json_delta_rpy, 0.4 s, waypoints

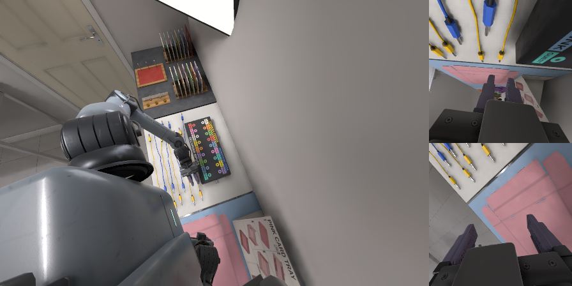R 39 -53 228, -22 17 -96, 78 -57 -28, 94. L 128 199 99, -2 -74 -67, 99 -12 10, 23. Head 64 68. Camera 185 51 993, 16 34 -93, 90 -44 0

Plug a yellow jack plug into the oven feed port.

{"right": {"position": {"x": 0.0, "y": -1.1, "z": 0.0}}, "left": {"position": {"x": -1.8, "y": -57.8, "z": -79.7}, "rotation": {"roll": 0.1, "pitch": -0.2, "yaw": -0.9}}}
